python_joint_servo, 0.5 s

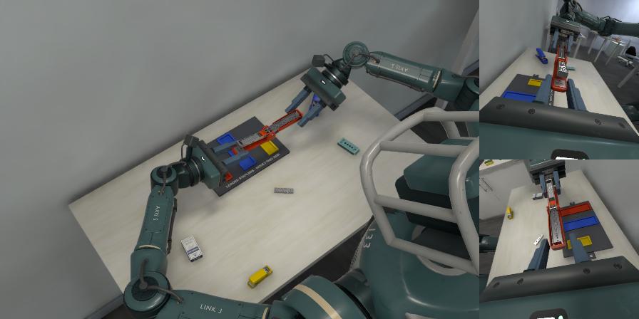R joints 74 50 -72 83 -50 65 -68, 528 -138 141, 3 84 -54, 100 -2 1, 40. L joints 76 40 -89 78 -14 52 -95, 531 41 135, -2 -98 -18, -100 2 0, 28. Torso joints 256. Base. Camera -68 467 1124, 47 -34 -81, -59 -81 -1
right.servo_j([1.286, 0.868, -1.258, 1.457, -0.877, 1.133, -1.179])
right.gripper.move(0.040)
left.servo_j([1.323, 0.698, -1.558, 1.353, -0.241, 0.910, -1.663])
left.gripper.move(0.028)
torso.move(0.256)
base.move(0.000, 0.000, 0.000)

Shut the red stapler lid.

right.servo_j([1.290, 0.867, -1.261, 1.459, -0.883, 1.134, -1.173])
right.gripper.move(0.032)
left.servo_j([1.321, 0.698, -1.556, 1.353, -0.239, 0.910, -1.665])
left.gripper.move(0.024)
